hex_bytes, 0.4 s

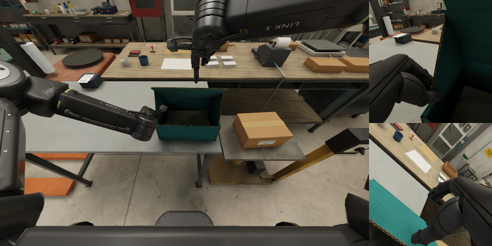R 38 211 407, 1 99 15, 0 -15 99, 66, tips 13 0 105, 20 79 105, 6 79 105, -9 33 55, -18 33 50. L -132 414 396, 32 78 53, 75 13 -65, 3, tips 13 -28 106, 21 -47 107, 5 -40 103, -8 -36 47, -19 -36 43. Base. Head 0 50. Camera 578, 0 77 64, 100 0 0

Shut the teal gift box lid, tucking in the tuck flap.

9178FA87A7E28148032C5800800800800800800800800800800800800800800800800800800800800800FFF800800800800800800800800800800800800800800800800800800800800
